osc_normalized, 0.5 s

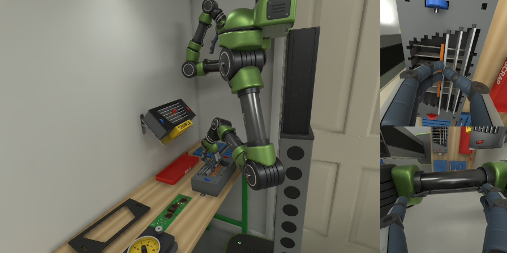R 253 -229 1514, 0 0 -100, 100 0 0, 126, tips 0 -75 146, 12 74 147, -12 74 147. L 258 65 940, -4 -1 -100, 99 -12 -4, 0, tips 0 7 144, 12 -7 146, -12 -7 147. Base. Camera -54 969 1471, 40 -86 -31, -92 -40 -7

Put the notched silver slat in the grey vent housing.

[0.000, 0.000, 0.000, 0.000, 0.000, 0.000, -1.00, 0.000, 0.000, 0.000, 0.000, 0.000, 0.000, 0.000, 0.000, 0.000, -0.002, -0.004, -0.007, 0.030, -0.010, -0.011, 1.00, 0.000, 0.000, 0.000, 0.000, 0.000, 0.000, 0.000, 0.000, 0.000, 0.000, 0.000, 0.000]
